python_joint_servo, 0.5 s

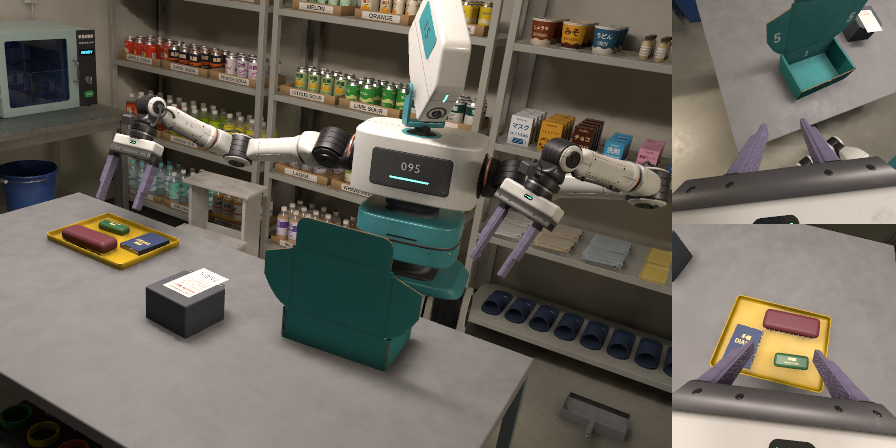R joints 144 109 -109 82 -100 91 -21, 359 -699 100, 51 -4 -86, -10 -100 -1, 109. L joints 138 76 -111 123 -68 75 26, 414 243 181, 35 -36 -86, -41 -89 20, 60. Torso joints 309. Base. Camera 1672 304 718, -89 -28 -37, -34 94 9
right.servo_j([2.521, 1.903, -1.909, 1.435, -1.748, 1.590, -0.362])
right.gripper.move(0.109)
left.servo_j([2.409, 1.323, -1.943, 2.144, -1.181, 1.310, 0.454])
left.gripper.move(0.060)
torso.move(0.309)
base.move(0.000, 0.000, 0.000)

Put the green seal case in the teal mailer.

right.servo_j([2.516, 1.911, -1.936, 1.331, -1.746, 1.531, -0.466])
left.servo_j([2.409, 1.322, -1.943, 2.144, -1.181, 1.310, 0.455])
